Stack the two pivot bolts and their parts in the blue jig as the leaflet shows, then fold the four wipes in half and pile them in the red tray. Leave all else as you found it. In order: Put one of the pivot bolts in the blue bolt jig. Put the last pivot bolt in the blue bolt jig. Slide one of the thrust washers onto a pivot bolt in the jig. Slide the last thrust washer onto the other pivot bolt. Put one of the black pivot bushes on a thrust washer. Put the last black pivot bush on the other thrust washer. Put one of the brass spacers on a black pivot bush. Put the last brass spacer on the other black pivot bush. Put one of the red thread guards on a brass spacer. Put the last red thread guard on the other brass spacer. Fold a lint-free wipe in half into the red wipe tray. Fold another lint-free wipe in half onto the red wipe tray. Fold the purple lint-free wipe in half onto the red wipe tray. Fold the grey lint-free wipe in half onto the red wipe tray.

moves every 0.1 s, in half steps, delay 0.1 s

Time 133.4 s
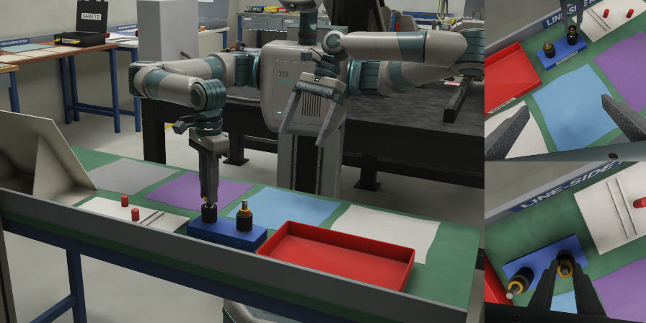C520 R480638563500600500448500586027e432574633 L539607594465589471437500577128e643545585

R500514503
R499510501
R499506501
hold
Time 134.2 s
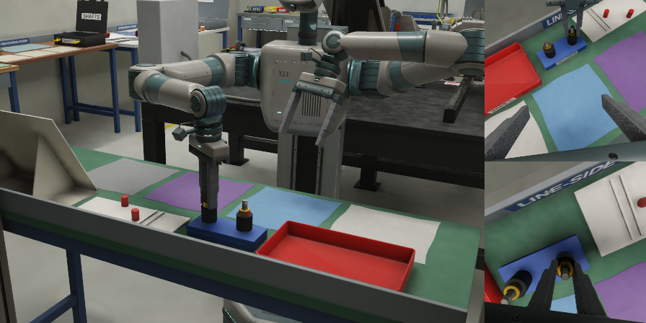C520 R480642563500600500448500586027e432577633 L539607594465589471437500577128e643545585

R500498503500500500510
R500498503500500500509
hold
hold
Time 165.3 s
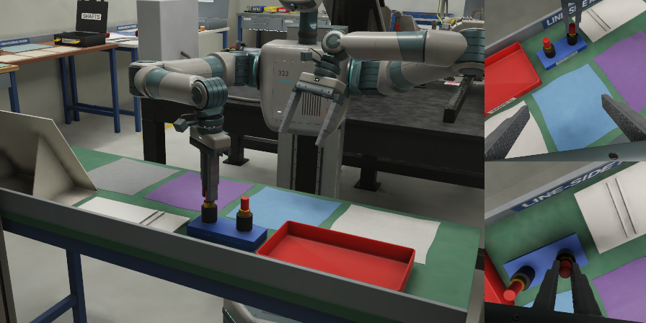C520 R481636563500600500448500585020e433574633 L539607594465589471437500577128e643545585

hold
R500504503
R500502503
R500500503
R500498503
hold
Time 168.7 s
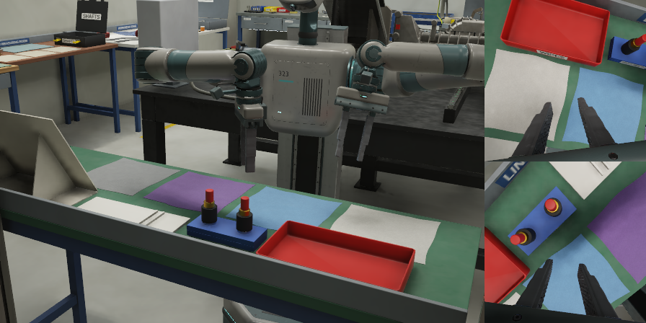C520 R507622579501600500482500598045e438564630 L571615578482596478402484508045e667555594

R593502503500528494500 L561512471514456500500e534514520
R595502502500528494500 L562512472514456500500e531514520
R593504503499528496500 L561512471516454502500e531516520
R595504502499528496500 L562512472516454502500
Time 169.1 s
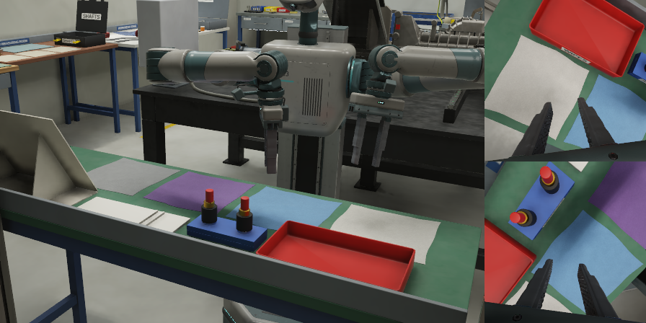C520 R522623579504600500497500600045e447563625 L581617573487598482403484483045e673557598

R595504502497528494500 L562514472516454502500
R595504502499528493500 L561514473516454502500
R593504503499528493500 L560514472517454500500
R593502503500528494500 L560512472517454500500
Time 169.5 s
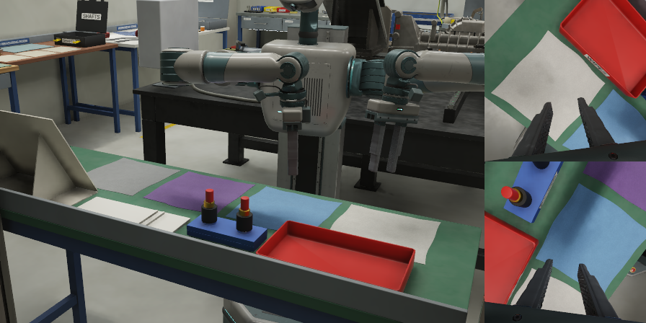C520 R536624579506600498513501599045e458563621 L591619568489599488410485459045e679560601

R593502503499526496500 L560512472516456502500
R595502502499526496500 L560512472516456502500
R595504502497528494500 L561512473516456502500
R592506502499528493500 L560512472516454502500
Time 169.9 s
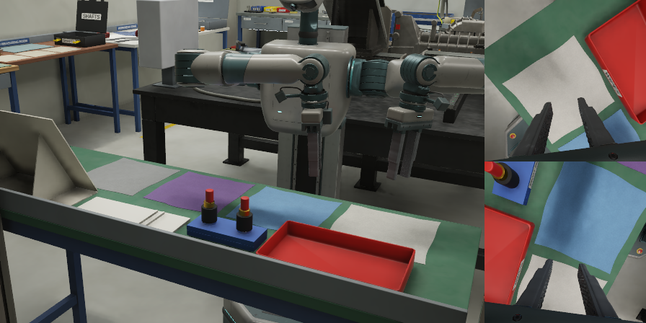C520 R551624579508600497527500596045e469563617 L600622564490599495423489437045e683563604

R586510502500528494500 L560512472516454502500e517510514
R574520503499522496500 L555516473514456500500e515510513
R559534503499518496500 L552520476514458500500e508506509
R537550503 L543534480511466500500e510516507
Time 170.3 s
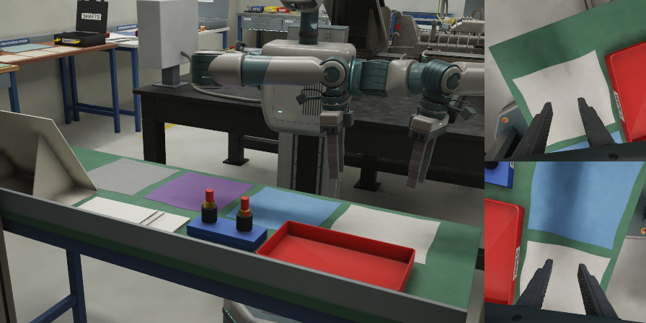C520 R565626579510599496541500591045e480563614 L609624559490599501441495420045e686565606

R520560503 L531548486508476500500e507518504
R508564503 L517564492
R503566503 L509576497
R501562504 L503576500
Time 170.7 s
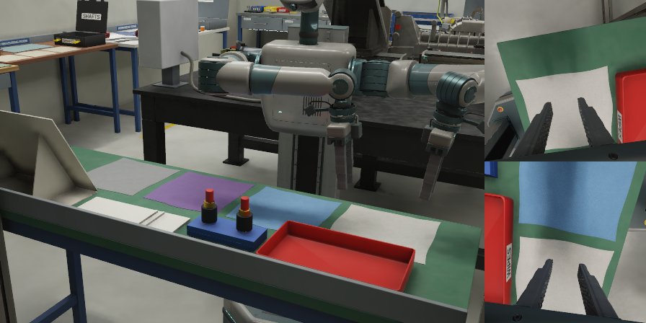C520 R570635579511599495545500589045e483568613 L615631556489599506454500411045e687567608

R500554503 L500572503
R499546504 L500560503
R500536503 L500550503
R499526501 L500536503
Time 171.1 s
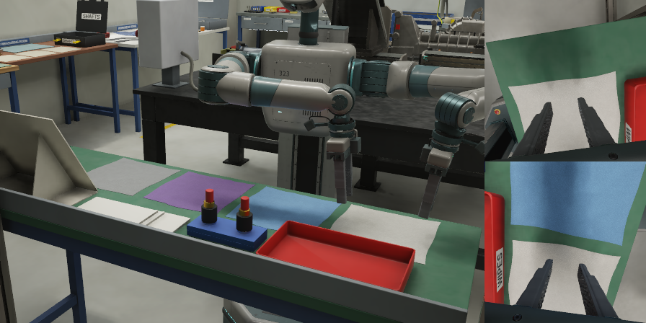C520 R570644579511599495545499589045e483574613 L616643556489599506454500411045e688572607

R499518501 L499524501
hold
hold
hold
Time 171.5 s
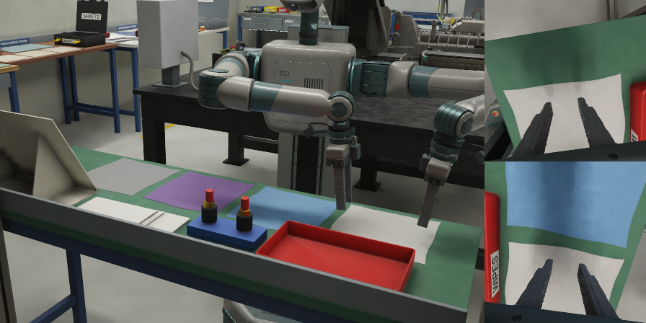C520 R570648579511599495545500589045e483576613 L616648556489599506454500411045e688573607

R499498504
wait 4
L497498503
L496496504
hold
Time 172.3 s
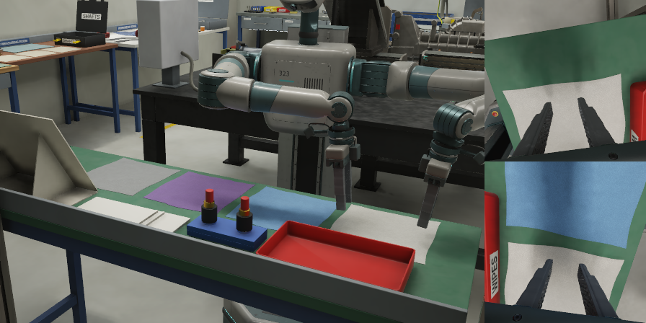C520 R570648579511599495545500589045e483576613 L616648556489599505454500411045e688573607

hold
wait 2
R500504503 L500504503
R501510501 L500510503
R501520501 L501520501500498500500
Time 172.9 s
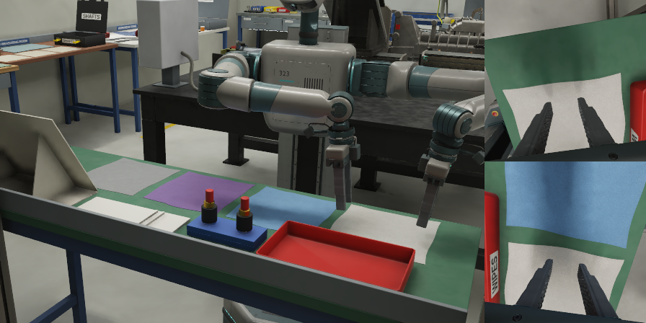C520 R570648579511599495545500589045e483576613 L615648556489599505454500411045e688573607

R503526500 L503526500
R503532500 L503532500
R503536500 L503536500
R503536503 L501534501
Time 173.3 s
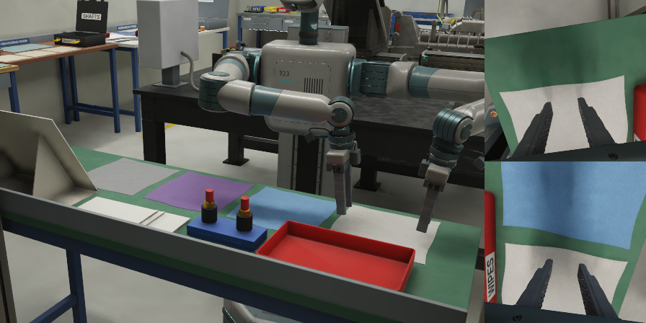C520 R571652579511599495545500589045e483579613 L616652556489599506455500411045e688575607

R503532503 L503532503
R501526501 L503526503
R501522501 L503522503
R501516501 L501516501
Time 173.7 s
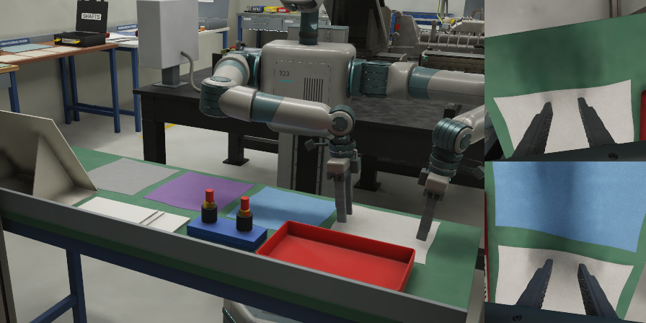C520 R571657579511599495545500589045e484582612 L616657556489599506455500411045e688577607

R500512503 L501510501
L500506503
R499504501 L499504501
hold
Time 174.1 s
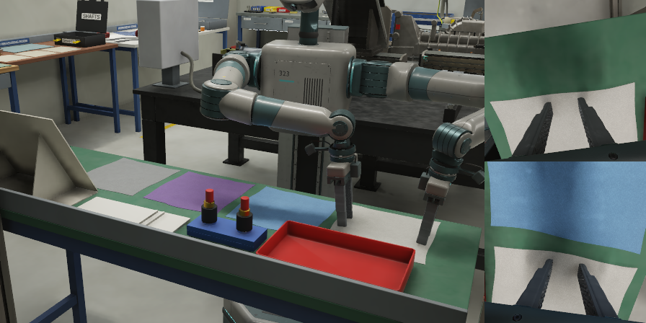C520 R572660579511599495545500589045e485584612 L617660555489599505455500411045e688577607

hold
R499502501499500501497 L499500501500500500497
L499500501500500500508
R499502501500500500497 L499500501500500500497
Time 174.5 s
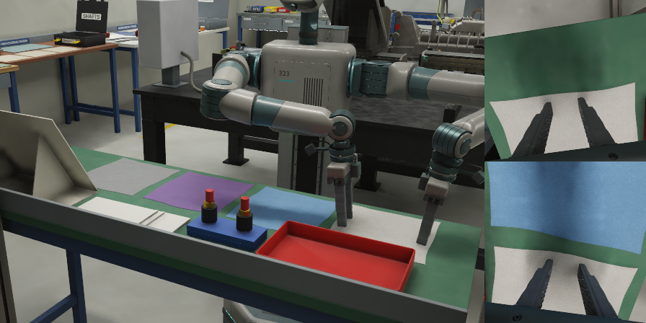C520 R572660579511599495545500589043e485584612 L617660555489599505455500411043e687578607

hold
R499502501500502500497 L500500503500500500497
hold
R497502503500500500497 L500500503500500500497
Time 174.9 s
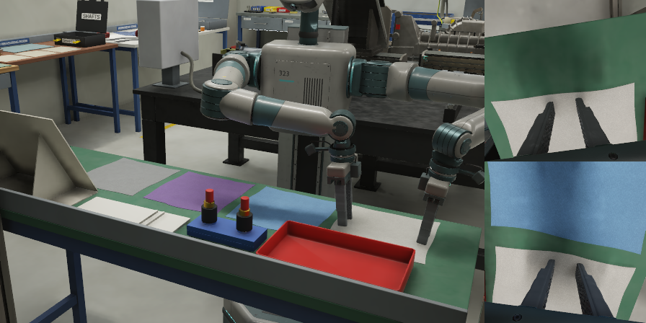C520 R572660579511599495545500589037e485584612 L617660555489599505455500411038e687578607

hold
R499502501500500500497 L499500501500500500497
hold
R499502501500500500497 L499500501500500500497
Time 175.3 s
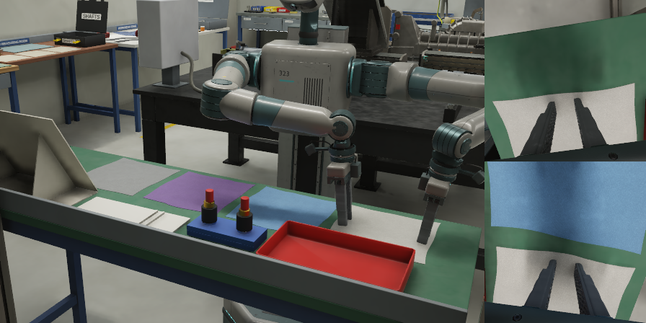C520 R571660579511599495545500589032e485584612 L617660555489599505455500411033e687578607

hold
R499502504500500500497 L500500503500500500497
hold
R499502504500500500497 L500500503500500500497
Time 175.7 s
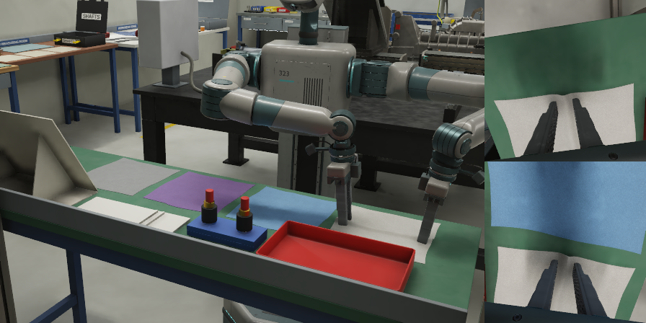C520 R571660579511599495545500589028e485583612 L617660555489599505455500411027e687578607

hold
R499502501500500500497 L499500501500500500497
hold
R499502501500500500497 L499500501500500500497
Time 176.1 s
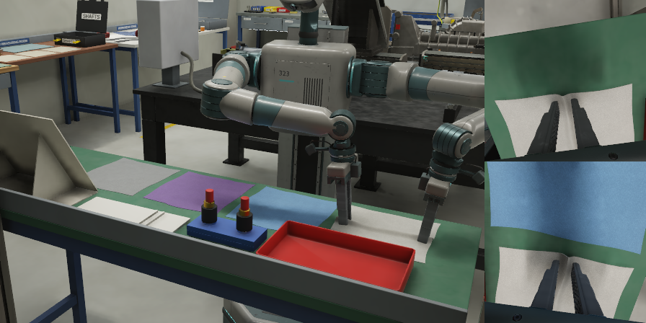C520 R572660579511599495545500589022e485583612 L617660555489599506455500411022e687578607

hold
R499502501500500500497 L500500503500500500497
hold
R497502503500500500497 L500500503500500500497
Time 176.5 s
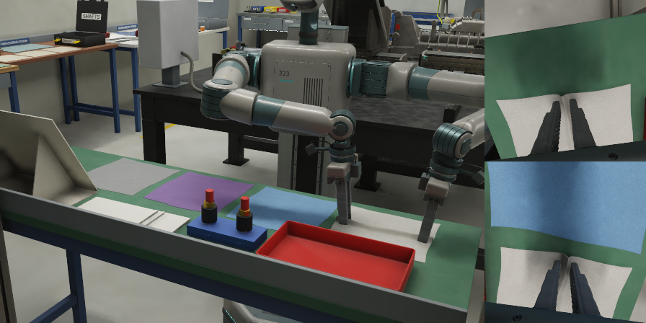C520 R572660579511599495545500589018e485583612 L617660555489599506455500411017e687578607

hold
R499502504500500500497 L499500501500500500497
hold
R499502501500500500497 L499502501500500500497
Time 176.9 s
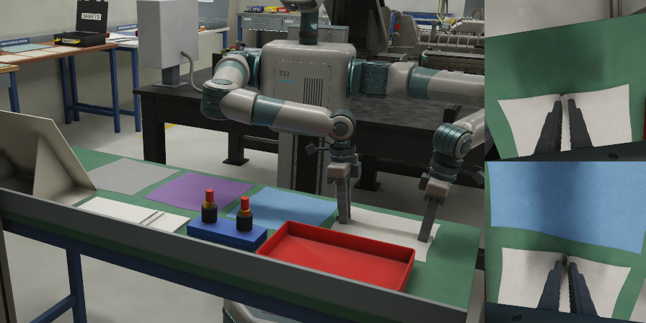C520 R571660579511599495545500589013e485583612 L617660555489599506455500411011e688578607

hold
R499502501500500500497 L500500503500500500497
Le496496496
R499502501500500500497
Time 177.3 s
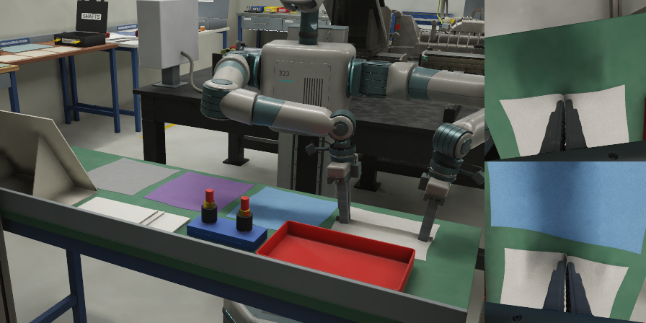C520 R572660579511599495545500589004e485583612 L617660555489599506455500411003e687578607

hold
hold
hold
hold
R499502501500500500508
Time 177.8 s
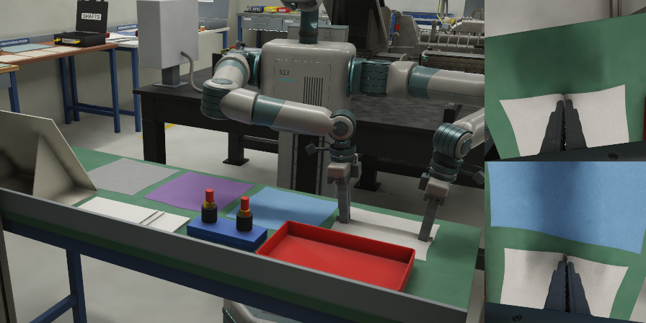C520 R572660579511599495545500589002e485583612 L617660555489599505455500411003e687577607

hold
hold
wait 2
R499502501499500499504 L500500503499500499497
R499500501
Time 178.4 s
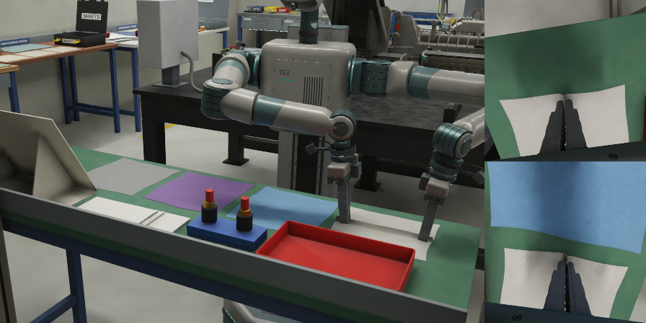C520 R572660579510599495545500589003e485583612 L617660555489599505455500411003e687577607

R499498501 L500498503
R499496501 L500496503501500499504
R499492501 L500492503
R497486503 L499486504
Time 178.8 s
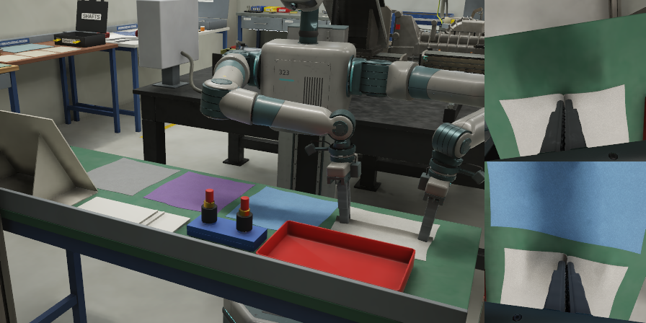C520 R572660579511599495545500589003e485583612 L617660555489599505455500411002e688577607

R497480503 L497478503
R499472504 L497472503
R499466504 L499466501
R500460503 L500460503
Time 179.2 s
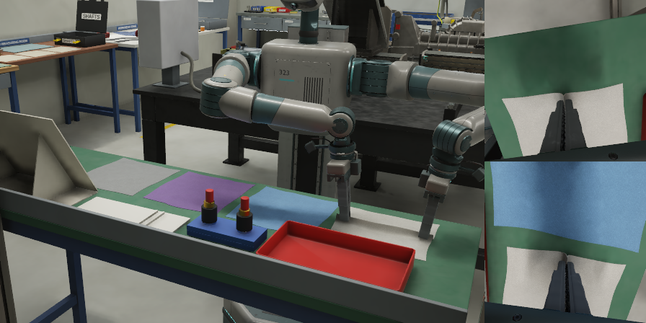C520 R571657579511599494545500589003e484582612 L617657555489599506455500411002e687576607

R500452503 L499450501
R500444503 L500444503
R499438501 L497438503
R497436503 L499436504
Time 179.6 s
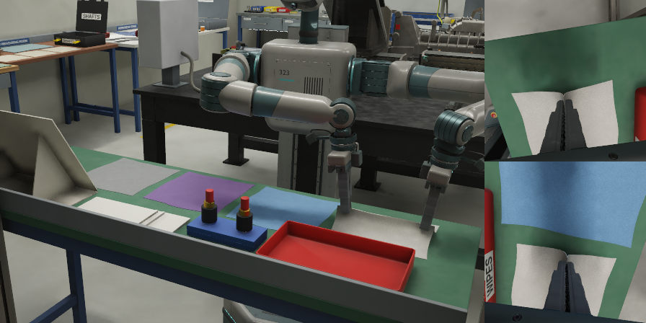C520 R572651579511599494545500589003e484578612 L617651555489599505455500411002e688574607

R500436503 L499434501
R500436503 L500434503e499478501
R499436504 L499434501e497478500
R500436503 L499436501500502500500e497478500
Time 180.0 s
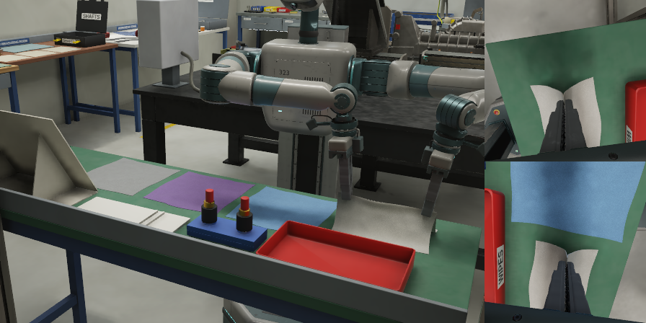C520 R571641579511599494545500589003e484572613 L617641555489599506455500411002e688572608

R497438503501502501500 L497438503e496480499
R499442501 L499442501e496482499
R500450503 L500450503e494484497
R500458503 L500456503e494486497
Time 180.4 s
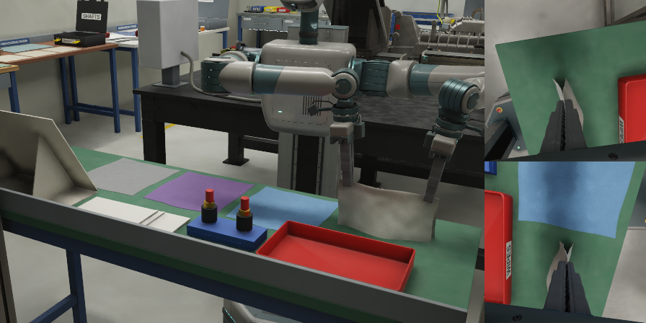C520 R571632579511599495546500589003e485567613 L617632555489599506454500411002e688568608

R499466504 L500466503
R497472503 L497472503
R497478503 L497480503
R497484503 L497484503
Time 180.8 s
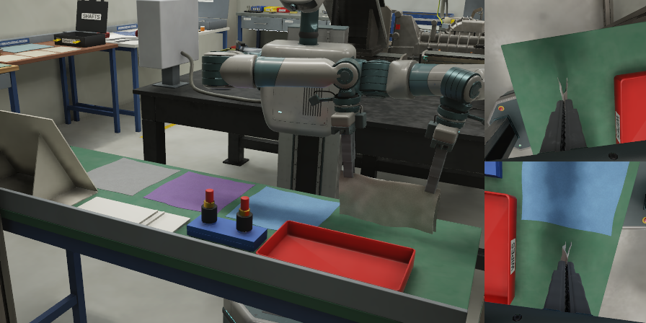C520 R572626579510599495546500589003e485563614 L617626555489599506454500411002e687566608

L500488503
hold
R500496503
hold
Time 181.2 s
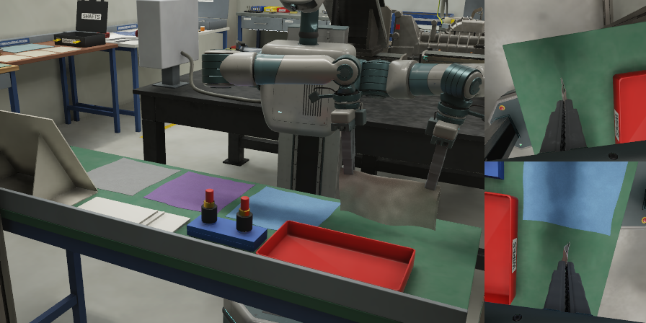C520 R571624579510599495546500589003e485563614 L617624555489599506454500411002e687566608

hold
hold
hold
hold
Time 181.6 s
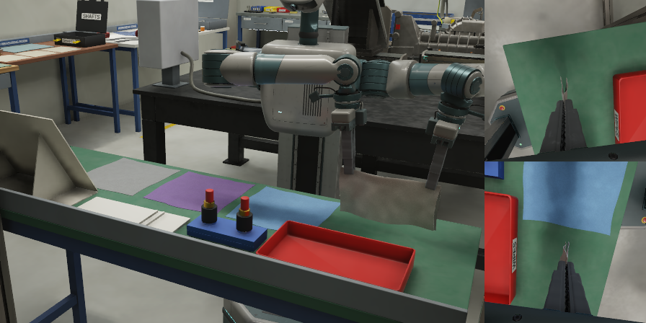C520 R572624579510599495546500589003e485562614 L617624555489599506454500411002e687566608

hold
hold
hold
hold
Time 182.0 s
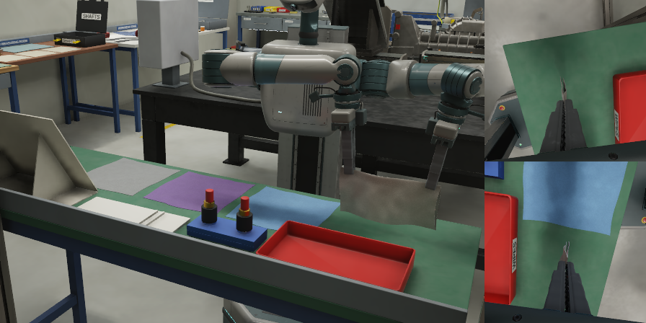C520 R572624579510599495546500589003e485562614 L617624555489599506454500411002e687566608

hold
hold
hold
hold
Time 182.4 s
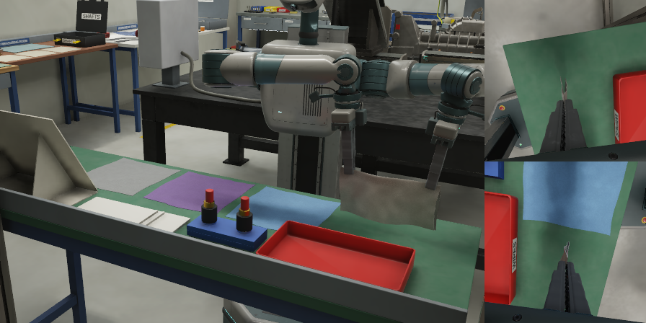C520 R572624579510599495546500589003e485562614 L617624555489599506454500411002e687566608

hold
R496496499497500500500 L496496499
R493494496 L493494496
R489490491 L489490491497500500500
R486488489 L486486489
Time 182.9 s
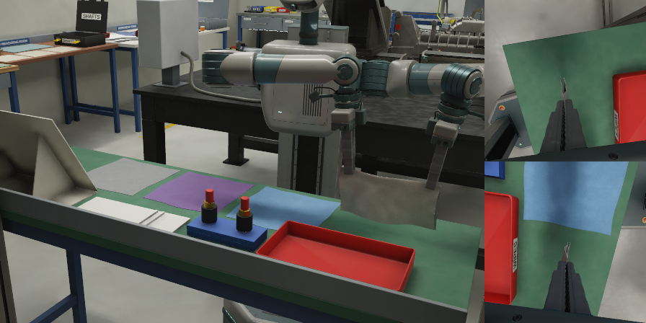C520 R571624578510599494546500589003e485562614 L617624555489599506454500411002e687566608

R483484483497500500500 L483484483496500501500
R482482479496500501500 L482480479496498501500
R476478473494500503500 L478478474494498503500
R473476470494498503500 L473476470494500503500
